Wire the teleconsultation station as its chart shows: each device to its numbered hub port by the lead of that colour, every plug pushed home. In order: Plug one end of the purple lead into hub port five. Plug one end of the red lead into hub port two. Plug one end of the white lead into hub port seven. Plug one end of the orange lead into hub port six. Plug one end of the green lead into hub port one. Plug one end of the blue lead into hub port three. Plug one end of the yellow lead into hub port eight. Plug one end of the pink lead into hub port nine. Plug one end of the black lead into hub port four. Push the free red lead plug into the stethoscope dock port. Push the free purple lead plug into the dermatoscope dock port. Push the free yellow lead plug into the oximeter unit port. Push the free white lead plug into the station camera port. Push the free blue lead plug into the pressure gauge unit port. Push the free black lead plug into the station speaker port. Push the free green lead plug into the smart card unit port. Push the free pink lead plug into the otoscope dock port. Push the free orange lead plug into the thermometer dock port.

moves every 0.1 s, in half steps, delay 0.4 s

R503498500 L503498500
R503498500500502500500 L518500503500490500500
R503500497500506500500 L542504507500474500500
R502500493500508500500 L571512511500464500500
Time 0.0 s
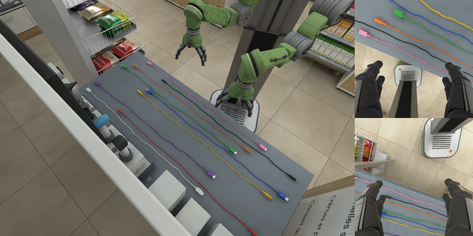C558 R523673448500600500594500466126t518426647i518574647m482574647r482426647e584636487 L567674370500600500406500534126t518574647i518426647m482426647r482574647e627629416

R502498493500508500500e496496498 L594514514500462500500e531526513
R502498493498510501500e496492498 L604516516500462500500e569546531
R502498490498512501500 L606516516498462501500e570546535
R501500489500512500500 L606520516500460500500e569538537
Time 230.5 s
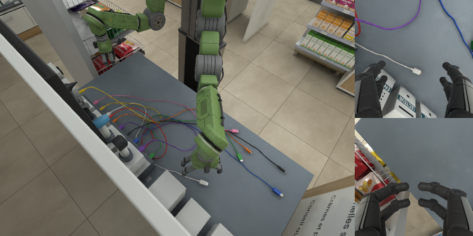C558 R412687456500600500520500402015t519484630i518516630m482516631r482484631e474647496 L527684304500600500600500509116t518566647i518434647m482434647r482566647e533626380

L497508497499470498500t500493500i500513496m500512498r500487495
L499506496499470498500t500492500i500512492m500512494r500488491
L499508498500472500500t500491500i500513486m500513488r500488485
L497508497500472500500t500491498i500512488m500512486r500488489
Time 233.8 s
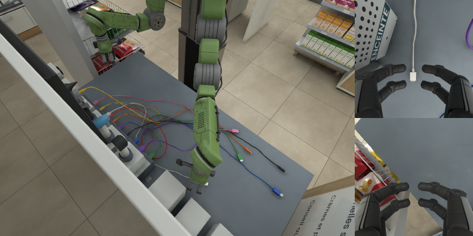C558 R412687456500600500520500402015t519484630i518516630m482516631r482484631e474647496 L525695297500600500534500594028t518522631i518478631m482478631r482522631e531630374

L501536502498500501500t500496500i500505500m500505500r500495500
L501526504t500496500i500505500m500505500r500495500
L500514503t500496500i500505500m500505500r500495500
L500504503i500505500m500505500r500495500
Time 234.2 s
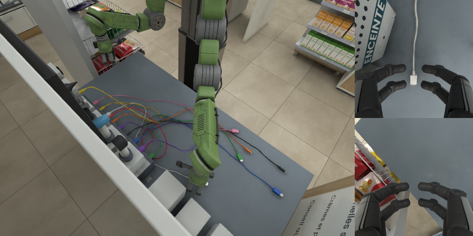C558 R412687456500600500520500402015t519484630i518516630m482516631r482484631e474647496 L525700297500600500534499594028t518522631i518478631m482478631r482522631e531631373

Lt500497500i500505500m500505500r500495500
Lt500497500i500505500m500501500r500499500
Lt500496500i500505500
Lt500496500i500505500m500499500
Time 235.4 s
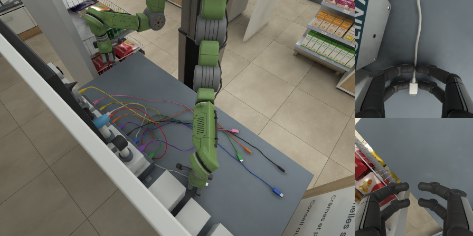C558 R412687456500600500520500402015t519484630i518516630m482516631r482484631e474647496 L525706297500600500534500594000t518510631i518494631m482484631r482515631e531632373

Lt500481483i500529473m500529478r500471478
Lt500481485i500528475r500472479
Lm500528479
L501494504i500528476
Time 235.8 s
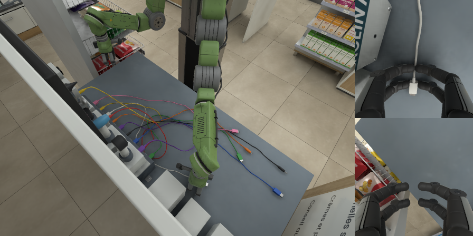C558 R412687457500600500520500402015t519484630i518516630m482516631r482484631e474647496 L525706297500600500534500594000t518509631i518494631m482485630r482514630e531632373

L501482504
L501466502
L501454502
L517446517500504500500
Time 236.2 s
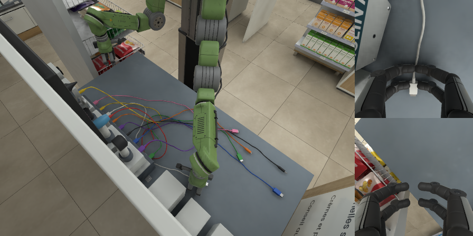C558 R412687456500600500520500402015t519484630i518516630m482516631r482484631e474647496 L525706297500600500534500594000t518508630i518495630m482486630r482514630e531632373

L537440532500508500500
L552440545500510500500
L559442550502512499500i500528475
L567462556502512499500
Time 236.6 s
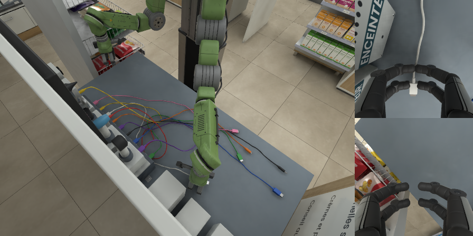C558 R412687456500600500520500402015t519484630i518516630m482516631r482484631e474647496 L525699297500600500534500594000t518508631i518495630m482486630r482514630e531632374

L572486560502512499500
L575500563502512499500e519504552
Re500496500 L575500563502512499500e515498550
L576498562502512499500
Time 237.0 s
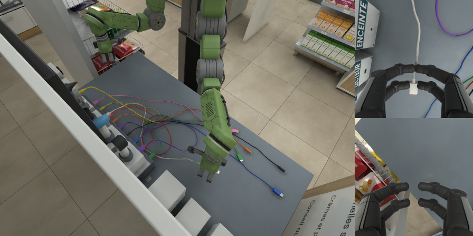C558 R412687456500600500520500402015t519484630i518516630m482516631r482484631e474647496 L536687306500600499541501591000t518508631i518495630m482486630r482514630e535632382

L575498563502510499500
L563498555502508499500
L548498543502508499500
L527498524
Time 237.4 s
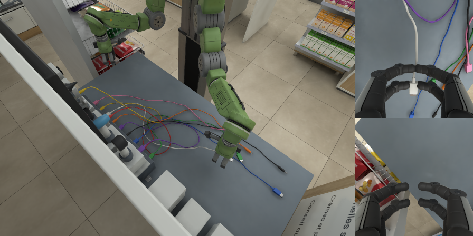C558 R412687456500600500520500402015t519484630i518516630m482516631r482484631e474647496 L551686319500600499549501587000t518508631i518495630m482486630r482514630e539633394

L510498510
hold
L501500502
hold
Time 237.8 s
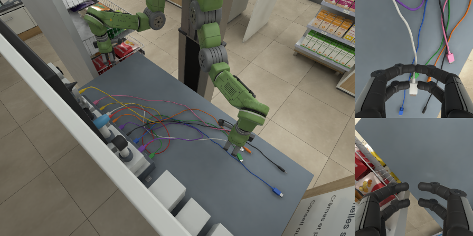C558 R412687457500600500520500402015t519484630i518516630m482516631r482484631e474647496 L563686329500600499554501584000t518508631i518495630m482486630r482514630e541634402

hold
hold
L469478500500510500500
L438458497500520500500m500529479
L417446496500526500500r500471479
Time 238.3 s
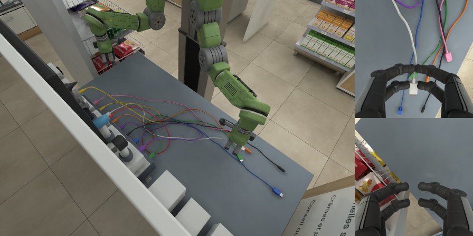C558 R412687456500600500520500402015t519484630i518516630m482516631r482484631e474647496 L564686329500600499554500584000t518508631i518495630m482486630r482514630e541634402

L407442496500528500500
L401440499501528502500
L402440500501528502500r500471478
L405440501501530502500i500528475
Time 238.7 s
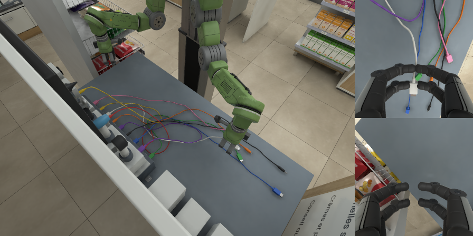C558 R412687456500600500520500402015t519484630i518516630m482516631r482484631e474647496 L556680328500600499562500578000t518508631i518496630m482486630r482514630e539633403

Re500502500 L403444502501530502500e481460490
Re500504500 L400448504501530502500e480452491
Re500504500 L397454507501528502500e477458491
L396468515500528503500
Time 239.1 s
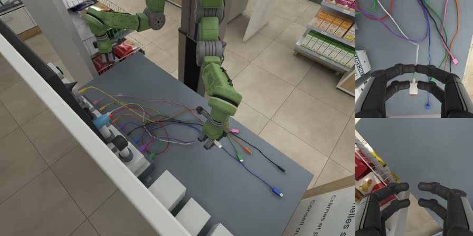C558 R412687456500600500520500402015t519484630i518516630m482516631r482484631e474647496 L535668328501600499577500564000t518508631i518496630m482486630r482514630e536628402

L394482525500530503500
L395492537500530503500
L397496545501528502500
L402498554501528502500
